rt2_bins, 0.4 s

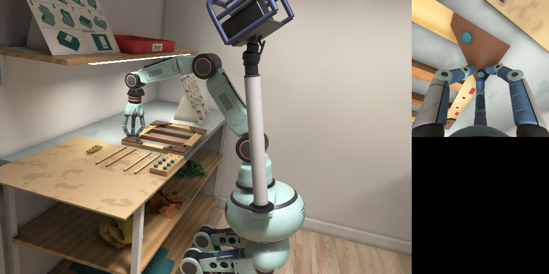R 540 -40 40, 0 1 -100, 100 -2 0, 24, tips 0 -20 147, 17 10 146, -18 11 147. Base. Camera -142 1296 534, 23 -92 -31, -95 -27 12

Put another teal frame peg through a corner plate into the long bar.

0 121 133 143 128 128 128 212 128 128 128 128 128 128 128 128 128 128 128 128
